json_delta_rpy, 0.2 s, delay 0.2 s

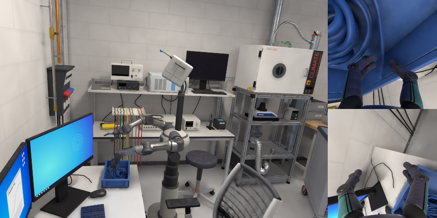R 547 -31 1030, 79 -25 -56, -61 -40 -69, 70, tips 0 -41 96, 8 40 97, -8 40 97. L 527 85 796, 38 -16 -91, 79 57 23, 18, tips 0 15 96, 8 -14 97, -8 -15 97. Camera 500 1701 1756, -21 -94 -26, -98 20 8

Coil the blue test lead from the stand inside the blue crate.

{"left": {"grip": 0.25, "thumb": {"thumb_x": 0.0, "thumb_y": -1.8, "thumb_z": -0.2}, "index": {"index_x": 0.0, "index_y": 1.0, "index_z": -0.2}, "middle": {"middle_x": 0.0, "middle_y": 1.2, "middle_z": -0.2}}}
